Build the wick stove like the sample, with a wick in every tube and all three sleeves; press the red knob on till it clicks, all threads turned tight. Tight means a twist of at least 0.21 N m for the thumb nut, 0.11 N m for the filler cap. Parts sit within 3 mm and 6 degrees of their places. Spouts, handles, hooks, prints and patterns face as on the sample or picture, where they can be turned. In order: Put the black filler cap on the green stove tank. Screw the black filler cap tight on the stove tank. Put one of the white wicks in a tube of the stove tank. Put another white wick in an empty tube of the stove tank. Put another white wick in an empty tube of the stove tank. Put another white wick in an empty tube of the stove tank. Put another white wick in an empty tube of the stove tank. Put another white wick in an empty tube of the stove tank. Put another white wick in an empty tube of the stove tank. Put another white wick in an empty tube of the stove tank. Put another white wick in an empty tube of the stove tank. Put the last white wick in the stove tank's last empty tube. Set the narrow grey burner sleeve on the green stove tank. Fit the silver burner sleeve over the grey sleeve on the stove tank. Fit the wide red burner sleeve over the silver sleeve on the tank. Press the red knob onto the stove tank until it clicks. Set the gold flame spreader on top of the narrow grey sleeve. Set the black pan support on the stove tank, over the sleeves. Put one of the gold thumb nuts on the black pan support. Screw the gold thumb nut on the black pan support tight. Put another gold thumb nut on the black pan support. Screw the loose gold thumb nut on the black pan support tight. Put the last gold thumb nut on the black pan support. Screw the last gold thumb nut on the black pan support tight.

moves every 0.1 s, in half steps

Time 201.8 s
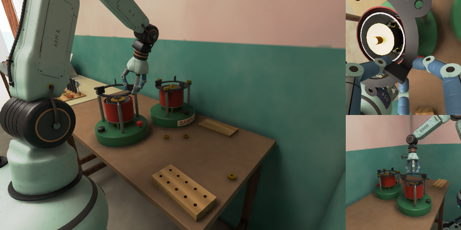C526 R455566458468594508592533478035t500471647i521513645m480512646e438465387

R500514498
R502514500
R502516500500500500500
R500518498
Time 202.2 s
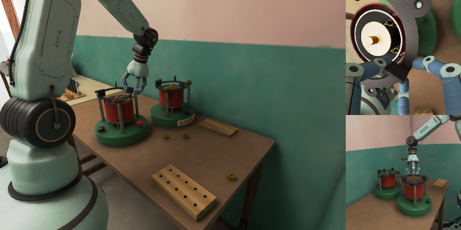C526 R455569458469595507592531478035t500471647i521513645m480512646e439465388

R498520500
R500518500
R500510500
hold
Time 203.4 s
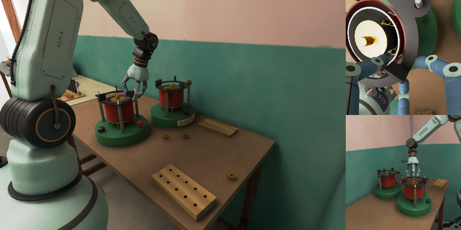C526 R455573458469595507592532478044t500467648i525515645m477515646e440466389

R500456500500496500500i501500501m497501500
R500442500500486500500t500502499i501501501
R504440500500474500500
R518456500500466498500
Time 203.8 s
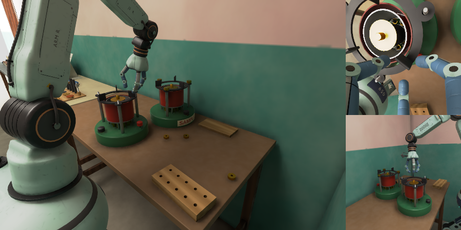C526 R456561458469595504594531488045t500468647i526515646m474516646e438465386

R534478497500462494500i501500500
R552508495500462492500
R564530493500464490500m499500500
R570542491502464490500
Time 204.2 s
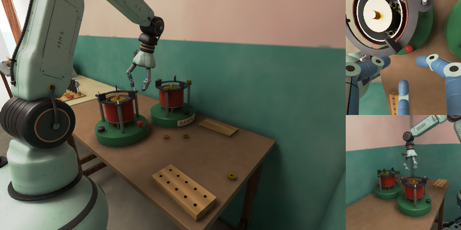C526 R464560457473596497596527511046t500469647i527515646m474516646e441467390

R572542491504462488500
R572542491504462488500
R570542491504462488500
R570544491504464490500
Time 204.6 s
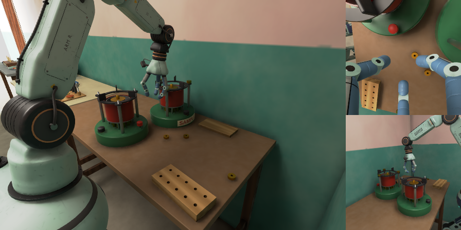C526 R482571455484598492589518542046t500469647i527515646m473516646e447471395

R570544491506464490500
R572542491508462490500
R570542491508464490500
R568544491508464490500
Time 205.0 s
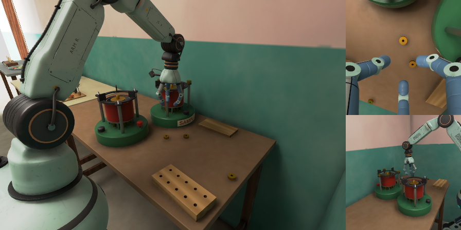C526 R497580453492600494575510565046t500469647i527515646m473516646e454475398

R566546491508462492500
R558550491508462494500
R548556493506464494500
R540562495506462496500
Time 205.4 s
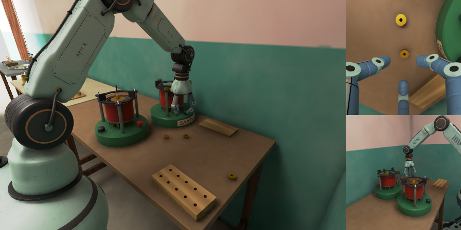C526 R511591451498600498554503584046t500469647i527515646m473516646e461481401

R530568497504462496500
R520574496504462496500
R510576498502464498500
R506562500502472500500
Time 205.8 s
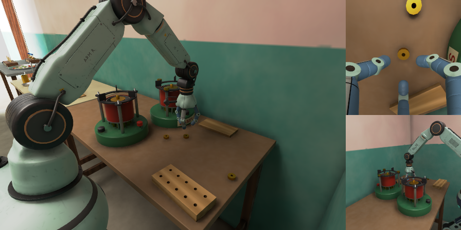C526 R515605450500600500531500595046t500469647i527515646m473516646e467488405

R502544500502480500500
R500522500500488498500
R498508500
hold
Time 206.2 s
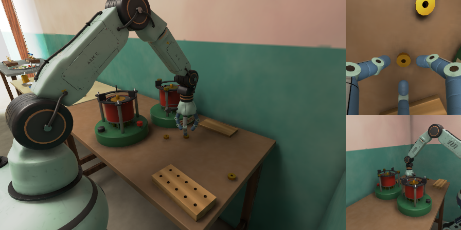C526 R516613450501600500518500598046t500469647i527515646m473516646e469491407

hold
R500516500t500506500i495497500m504497500
R500532500t500512500i490494500m510494500
R500540500t500512500i490494500
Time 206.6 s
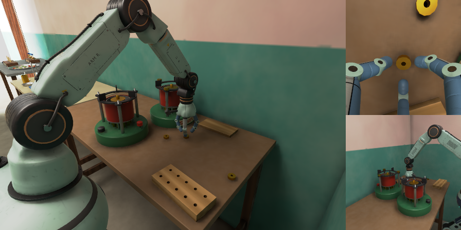C526 R516617450501600500518500598037t500474647i523513647m476513646e470493408

R500536500t500502499i497499499m503499499
R500522500t500506498i492495497m508495497
Rt500502499i498499499m502499499
Rt500507499i493496498m507496498
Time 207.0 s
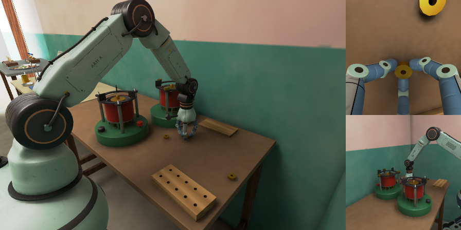C526 R516622450501600500518500598024t500481646i517509646m482510646e472496409

Rt500510496i488493494m512493494
Rt500513494i484491492m515491492
Ri485492492m515491492
Rt500511495
R500496500
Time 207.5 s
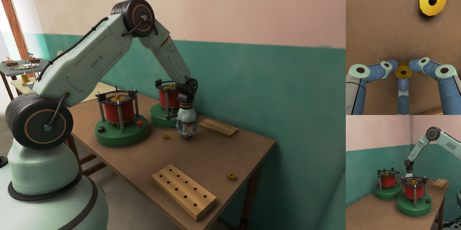C526 R516622450501600500518500598021t500482646i516509645m483510645e472496409

R500478500500494500500
R500454500500486500500
R500430500500474500500
R500414500500466500500
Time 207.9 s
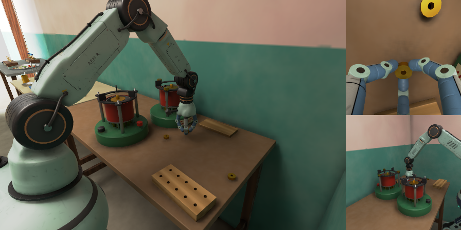C526 R516613450501600500508500600021t500482646i516509645m483510645e469491407

R498410500500464500500
R496412502500464502500
R488416506500464502500
R480422510500464500500
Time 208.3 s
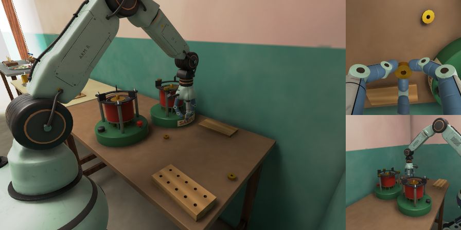C526 R514593451500600501480499598021t500482646i516509645m483510645e462482401

R470430515500464500500
R460438519498464500500
R450446525498464500500
R440454529500464500500i485494492m516492492
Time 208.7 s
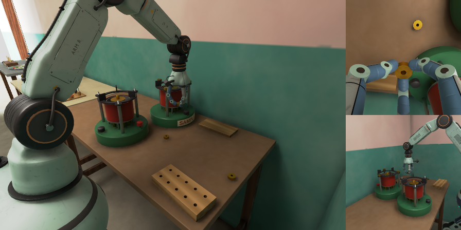C526 R506579455501600500455500589021t500482646i516509645m483510645e455475398

R431462533500462502500
R425466537500462502500
R423466539500464500500
R421468539500464500500
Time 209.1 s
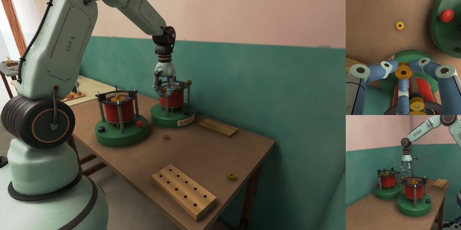C526 R490572463500600500432500573021t500483646i515509645m483510645e447472397

R423468539500462502500
R423468539500464502500
R423468539500464502500
R423468537500464502500
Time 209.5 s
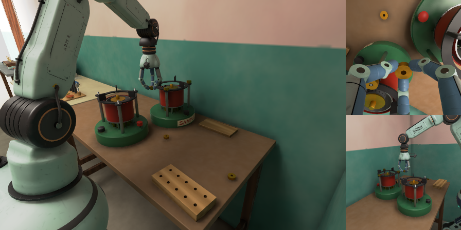C526 R475565470500600500416500554021t500483646i515509645m483510645e441470397

R423468537500464500500
R425472537500464500500
R431486535500464502500
R446504527500466502500
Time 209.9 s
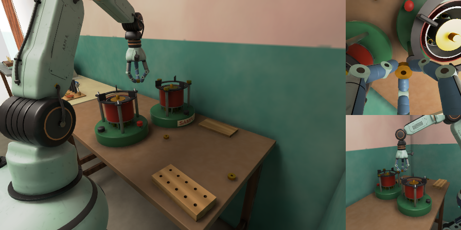C526 R457559479500600500403500526021t500483646i515509645m483510645e436470399

R468520517502472500500
R486530506502478500500
R498522500
hold
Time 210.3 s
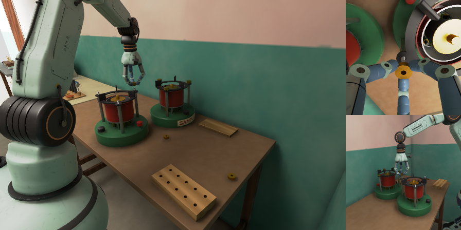C526 R452564481500600500401500510021t500483646i515509645m483510645e435471401

R500500500500500500500
hold
hold
hold
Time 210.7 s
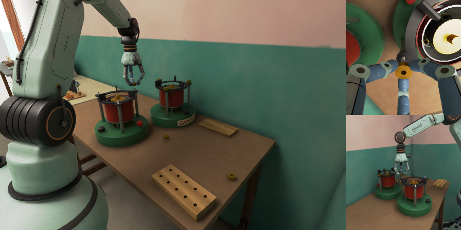C526 R452564481500600500401500510021t500483646i515509645m483510645e435471401

R502508498
R502514498
R502518498
R500518500
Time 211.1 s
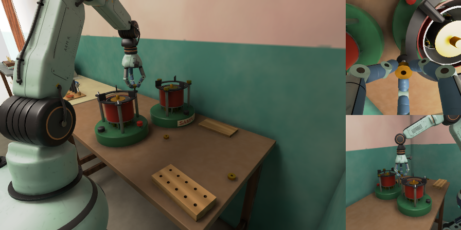C526 R453567481500600500401500510021t500483646i515509645m483510645e435472402

R500516502
R498516502
hold
R498504502
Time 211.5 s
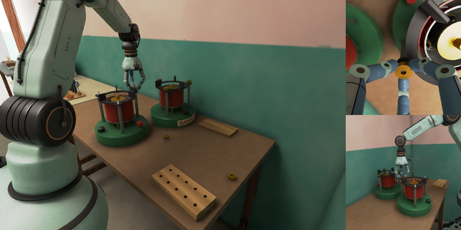C526 R453569481500600500401500510021t500482646i516509645m483510645e435472403

hold
hold
R498502502500542500500
R498502502500586500500
R498502502500604500500
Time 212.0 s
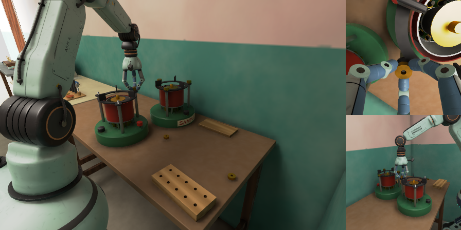C526 R453569481500600500412500548021t500482646i516508645m484510645e435472403

R498502502500604500500i484495493
R500502502500606500500
R500502502500606500500
R500502502502604500500
